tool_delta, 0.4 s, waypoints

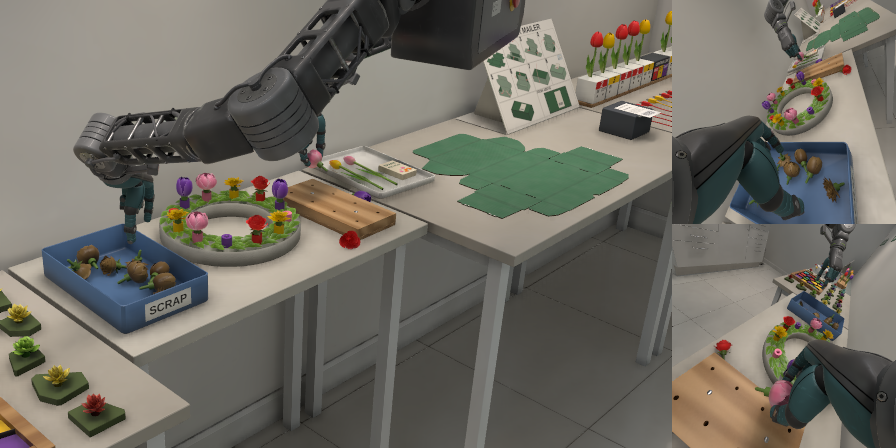R -20 725 1893, 17 98 5, -58 14 -80, 18, tips 15 23 124, 15 68 125, 7 45 63, -10 42 56. L -322 700 1450, 0 100 1, -13 1 -99, 48, tips 15 -4 124, 15 -89 125, 6 -44 74, -10 -41 66. Base. Camera 866, 2 43 90, 100 -4 0

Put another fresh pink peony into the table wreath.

R516554489508461531485t501516496i502485496m500500500r500500500 L500500500500500500499t500500500i500499501m500500500r500500500 B500500500
